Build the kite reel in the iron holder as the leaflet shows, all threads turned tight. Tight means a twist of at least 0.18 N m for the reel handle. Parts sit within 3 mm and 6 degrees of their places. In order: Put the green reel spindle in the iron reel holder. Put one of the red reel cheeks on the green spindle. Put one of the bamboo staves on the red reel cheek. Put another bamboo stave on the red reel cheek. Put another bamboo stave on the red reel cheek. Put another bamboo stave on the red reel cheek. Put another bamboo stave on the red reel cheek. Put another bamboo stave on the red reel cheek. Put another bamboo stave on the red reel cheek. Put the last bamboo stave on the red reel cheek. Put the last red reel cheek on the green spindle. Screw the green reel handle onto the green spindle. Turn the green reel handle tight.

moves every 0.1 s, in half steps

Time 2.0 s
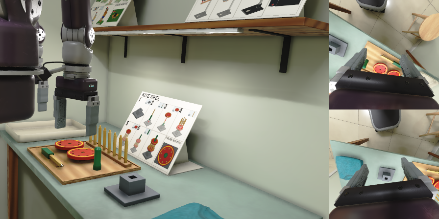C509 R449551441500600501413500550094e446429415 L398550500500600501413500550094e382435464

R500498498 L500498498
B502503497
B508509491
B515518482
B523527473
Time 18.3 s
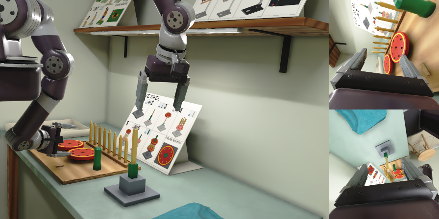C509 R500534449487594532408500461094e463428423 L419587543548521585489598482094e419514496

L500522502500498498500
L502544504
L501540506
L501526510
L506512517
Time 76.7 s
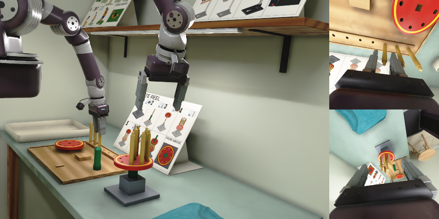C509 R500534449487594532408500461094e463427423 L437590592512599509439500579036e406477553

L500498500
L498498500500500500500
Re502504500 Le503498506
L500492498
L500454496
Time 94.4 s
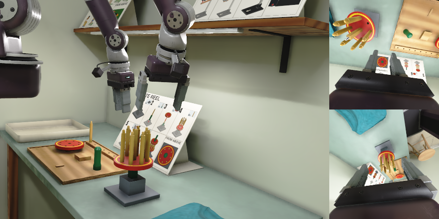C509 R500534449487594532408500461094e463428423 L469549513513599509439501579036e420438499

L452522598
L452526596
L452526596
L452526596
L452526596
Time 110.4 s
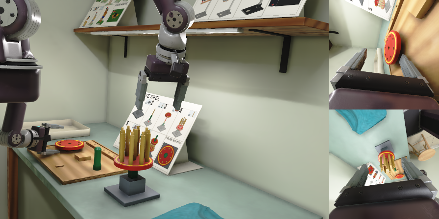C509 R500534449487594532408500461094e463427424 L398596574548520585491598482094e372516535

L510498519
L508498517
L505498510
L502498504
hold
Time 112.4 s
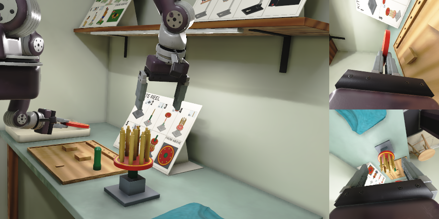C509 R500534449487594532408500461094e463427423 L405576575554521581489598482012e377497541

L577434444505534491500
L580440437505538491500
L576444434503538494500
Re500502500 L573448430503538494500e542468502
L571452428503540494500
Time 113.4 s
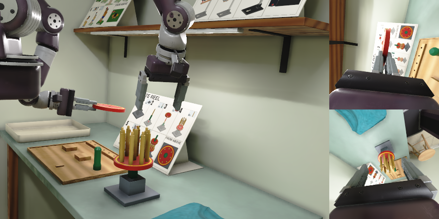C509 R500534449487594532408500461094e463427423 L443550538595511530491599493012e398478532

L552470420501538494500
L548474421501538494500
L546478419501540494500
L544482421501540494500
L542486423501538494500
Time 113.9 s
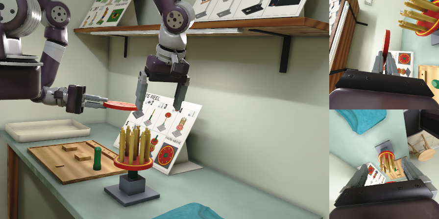C509 R500534449487594532408500461094e463427423 L457544517600506495494600497012e406473525

L541490425501538494500
L539496428499538494500
L539504432501538494500
L538512436502538496500
L537522446502534496500
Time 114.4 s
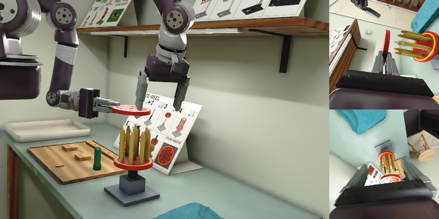C509 R500534449487594532408500461094e463427423 L469545497592501461498600500012e413476520

L530528461502526496500
L514518478500514498500
L501504492
hold
hold
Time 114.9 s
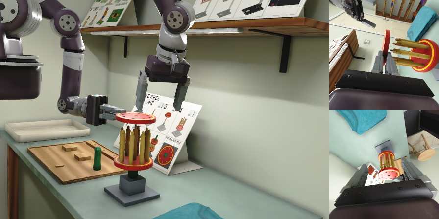C509 R500534449487594532408500461094e463427423 L473549492587500450500600500012e417480518

hold
hold
L498500502
hold
hold
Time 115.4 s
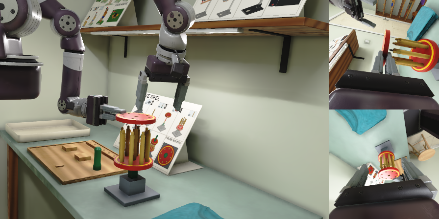C509 R500534449487594532408500461094e463427423 L473549492587500450500600500012e417481519

hold
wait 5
L498506500502500498500
L498516502
L498518502500498498500
L498520500500498498500
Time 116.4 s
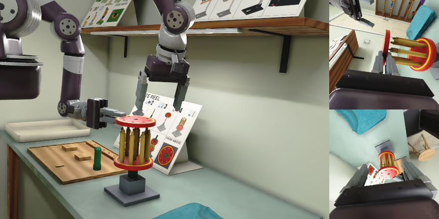C509 R500534449487594532408500461094e463427423 L473552492587500451501600501012e417484519

L498520500
L498520500
L496520500
L496518500
L498510500
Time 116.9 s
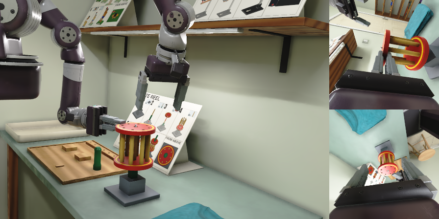C509 R500534449487594532408500461094e463427423 L473558492587499451501600501012e417490519

L498502500
hold
hold
R478504537497486494460 L498498500500500500518
R459512573497470488460 L494498503
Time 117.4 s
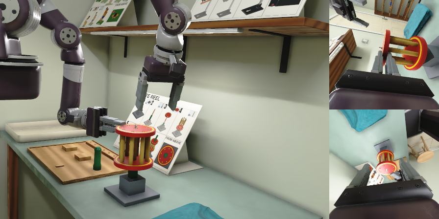C509 R498535454487595530411502455068e462427425 L474558492587500451501600501028e417491519

R451512588497466486467 L472496517
R449512588497466486500 L445494532
R449512588497466486500 L426488546
R451512586497466486500 L417482555
R453512585495464488500 L414480561
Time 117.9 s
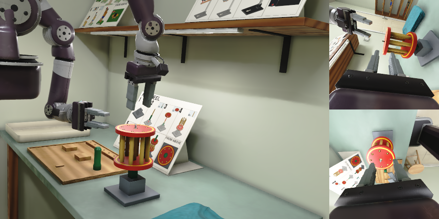C509 R485539478491597521431509428050e455428440 L456556504587500451500600501030e407488531

R455512585495466488500 L414478561
R453514585497466488500e489510533 L414478561e410484560
R452518583497464490500 L414478561
R452526579495464490500 L414478559500502498500
R450536578495466492500 L414478561
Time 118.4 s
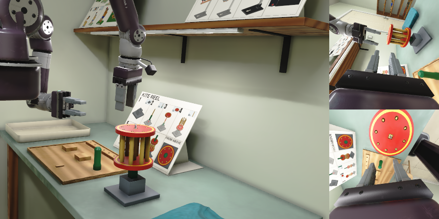C509 R472545501495599513459509409050e450433456 L432551521587500451501600501030e383483547

R451550571495466492500 L416480561
R451560565495466492500 L416480561
R452568559497468494500 L414480559
R451572553497468494500 L419480555
R451574553495468494500 L451486533
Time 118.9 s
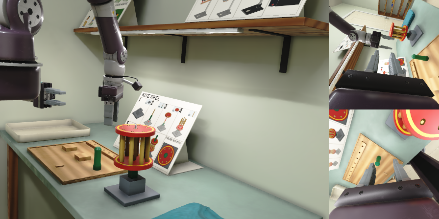C509 R458563518498600505490505401050e444449474 L410546538587500452500600502030e360479554

R453574553496470496500 L485494510
R455576553496470496500
R457574551496472496500
R464568540498482498500 L500498496
R475558527502492498500
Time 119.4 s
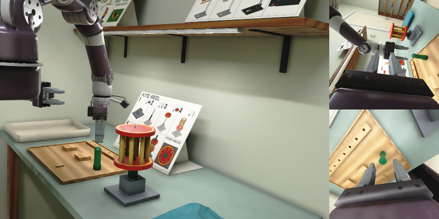C509 R447583532500600499512499401050e437471488 L409546538587500451501600501030e359479554

R487532513
R496510502
hold
hold
hold
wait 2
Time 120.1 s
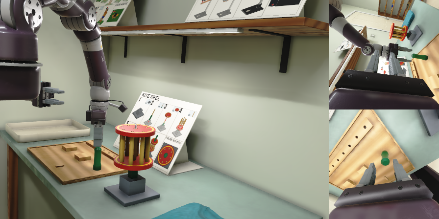C509 R446586533500600500513500401050e436475489 L409546538587500451501600501030e359479554

R502498496 L500498496
L501498494
R502498496
hold
hold
hold
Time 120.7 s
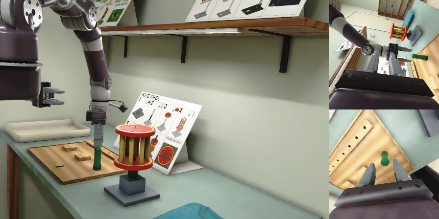C509 R447586533500600500513500401050e436475489 L410546538587500451501600501030e359479554

R498520496
R495540494
R497544494500502502500
R500542496
R500540498500500500500
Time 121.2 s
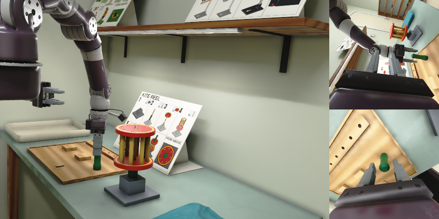C509 R446595532499600500512500401050e436484489 L410546538587500451501600501030e359479554

R500538498
R500522496
hold
R500498498
R500498498500500500460
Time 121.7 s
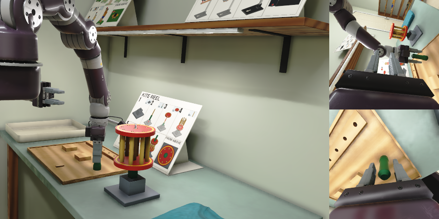C509 R446601532500600500512500401050e436489490 L410546538587500451501600501030e359479554

R500498498500500500460
R500498498500500500467
hold
R500492496
R503454492502498500500
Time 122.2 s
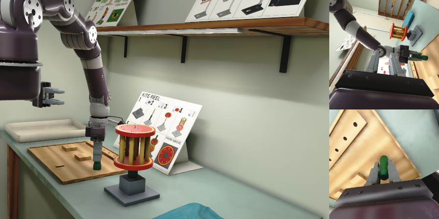C509 R446600532500600499512499401024e436489490 L410546538587500451501600501030e359479554

R510412485502496500500
R521396470500494500500
R532402456498490500500
R539408450496486500500
R543408449496486500500
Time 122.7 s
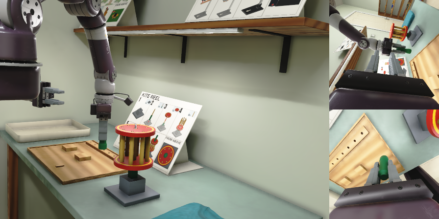C509 R453576524500600501520501402024e440463483 L410546538587500451501600501030e359479554

R541408449498488500500
R541408448498486500500
R539408448498486500500
R541410448498486500500
R546414443498486500500
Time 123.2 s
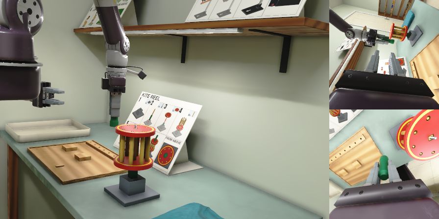C509 R464551511500600501532501405024e444441469 L410546538587500451501600501030e359479554

R550424439498486500500
R550444437498486500500
R550466437498486500500
R552484436498488500500
R550496439498488498500
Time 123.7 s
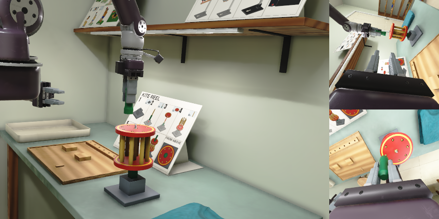C509 R478538495499600501544501410024e449431456 L410546538587500451501600501030e359479554

R541510449500490498500
R528518461500494500500
R516514476
hold
hold
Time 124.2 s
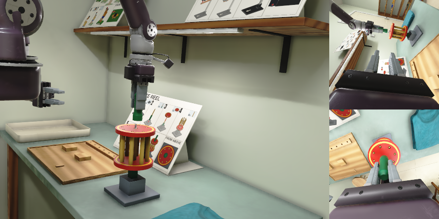C509 R485542487500600500548501412024e453432453 L410546538587500451501600501030e359479554

hold
hold
hold
hold
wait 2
R498506496
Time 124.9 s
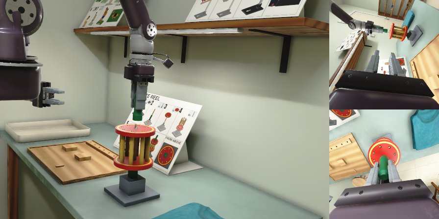C509 R484542487500600500548500412024e453432453 L410546538587500451501600501030e359479554

R495514494
R495518494
R496518496
R498516498
R500514496500506500500
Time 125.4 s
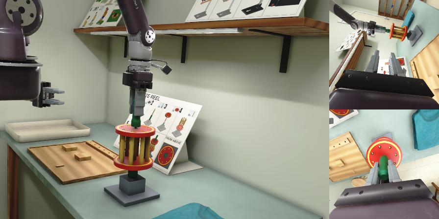C509 R484547487500600500548500412024e454434455 L410546538587500451501600501030e359479554

R500510496500544498500
R500504498500586498500
R500502496500606500500
R500504496500608500500
R500504496500608500500
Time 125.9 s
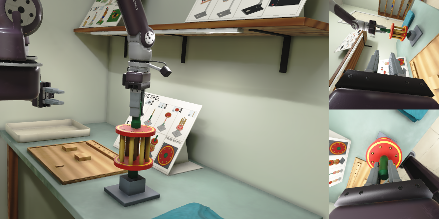C509 R484547487500600501467500406024e455435455 L410546538587500451501600501030e359479554

R500504496500610500500
R500504496500608500500
R500504496498608500500
R500504496498608500500
R498504496500610500500
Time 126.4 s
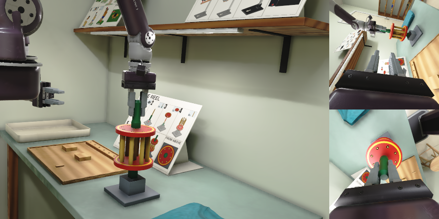C509 R484547487500600501402500479024e455435455 L410546538587500451501600501030e359479554

R497504494500610500500
R497504494500608500500
R500504496500610500500
R500504496498610502500
R498504496500610502500
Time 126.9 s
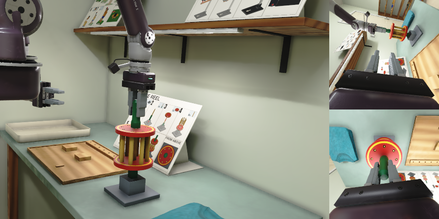C509 R484547487500600500432500573024e455435455 L410546538587500451501600501030e359479554

R497504494500608500500
R497504494500610500500
R498504496500608502500
R498504496500610502500
R500504496500608500500
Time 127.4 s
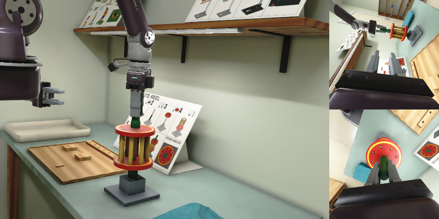C509 R484547487501600500527500596024e455435455 L410546538587500451501600501030e359479554

R498504496500608500500
R498504496500610500500
R500504496500610500500
R500504496500608500500
R500504496500610500500
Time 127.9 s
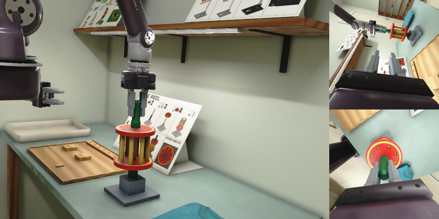C509 R484547486501600500596499527024e455435455 L410546538587500451501600501030e359479554

R498504496500608500500
R498504496500610500500
R500504496500602500500
R500504496500562500500
R500504496500522500500
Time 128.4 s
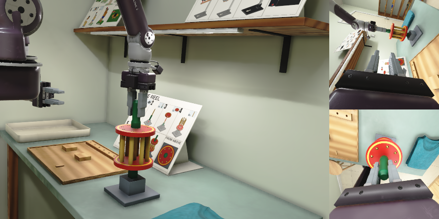C509 R484547486501600500587500451024e455435455 L410546538587500451501600501030e359479554

hold
hold
R500504498500454502510
R500504498500408502500
R500500498500392500500
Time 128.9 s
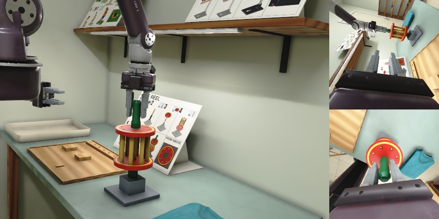C509 R484548487500600500600500492034e455435456 L410546538587500451501600501030e359479554

R500498496500392500500
R498498496502392500500
R500498496502390502500
R500498496500392502500
R500498498500390500500
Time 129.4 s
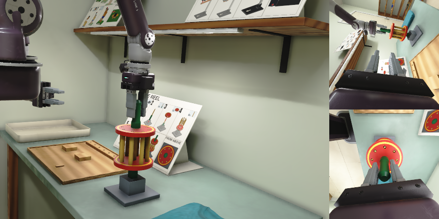C509 R484548486500600500558500582034e455435456 L410546538587500451501600501030e359479554

R500500498500390500500
R500500496500392500500
R500498496500392500500
R500498496500390502500
R500498498500392502500
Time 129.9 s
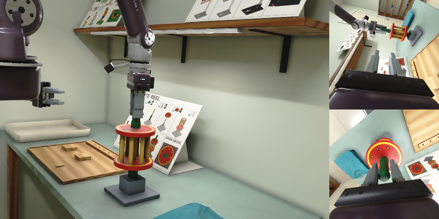C509 R484548486500600500459500591034e455435456 L410546538587500451501600501030e359479554

R500500498500392500500
R500500498500390500500
R500498496500390502500
R500498496500392502500
R500500496502392500500
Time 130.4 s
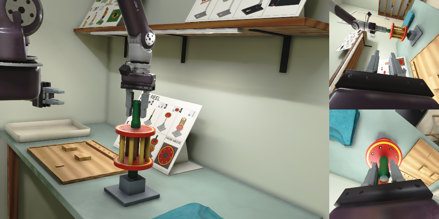C509 R484548486500600500401500511034e456435456 L410546538587500451501600501030e359479554

R500500498502392500500
R500498498500390500500
R500498498500390500500
R500498496500392500500
R500498496500392500500
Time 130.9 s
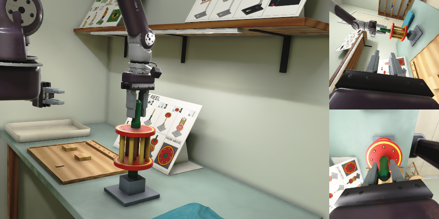C509 R484548486500600500440500420034e456435456 L410546538587500451501600501030e359479554

R500498498502392500500
R500500498502392500500
R500498496500392500500
R500498496500390500500
R500498498500406502466
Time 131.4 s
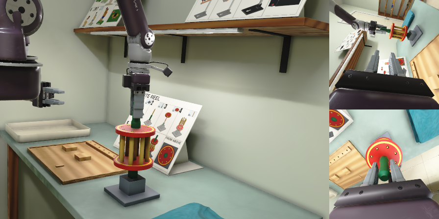C509 R484548486500600500537500407034e455435456 L410546538587500451501600501030e359479554

R500500498500484500500
R500500498502566500500
R500500496502604500500
R500500496500612498500
R500500498500610498500
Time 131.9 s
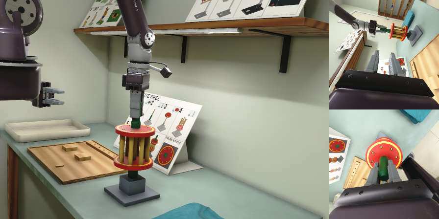C509 R484548486500600501471501404025e456435456 L410546538587500451501600501030e359479554

R500500498498608500500
R500500496498608500500
R500500496500610500500
R500500496498610500500
R500500496498608500500
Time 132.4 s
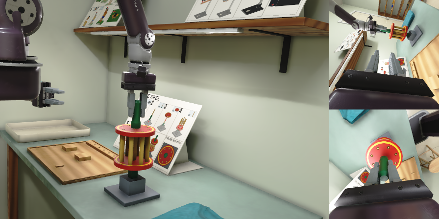C509 R484548487500600501403500476025e456435456 L410546538587500451501600501030e359479554

R500500496498608500500
R500500496498610500500
R498500496498610500500
R498500496500610500500
R500500496500608500500
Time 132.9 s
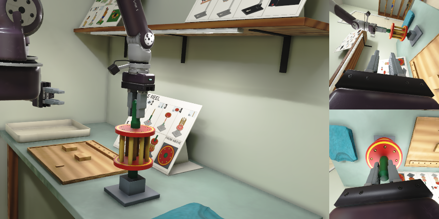C509 R484548487501600500430500571025e455434456 L410546538587500451501600501030e359479554

R500500496500608502500
R500500496500608502500
R498500496500610500500
R498500496500608500500
R498500496500608502500
